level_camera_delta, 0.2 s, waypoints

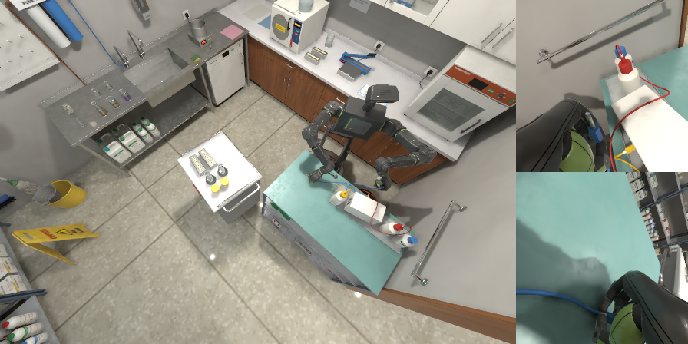R 452 1512 615, -16 91 39, -64 20 -74, 0, tips 16 35 106, 19 52 109, 7 44 63, -10 43 56, -22 41 52. L 836 1283 441, -13 98 -16, -85 -2 53, 0, tips 16 -38 105, 19 -53 108, 7 -45 63, -10 -43 56, -22 -41 51. Base. Camera 1513, 0 91 40, 100 -1 0

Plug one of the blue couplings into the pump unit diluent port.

R500501500500500500500t501505498i502493496m500500500r500500500l500500500 L493534509511496489500t503487493i503514491m500500501r500500500l501500501 B500500500
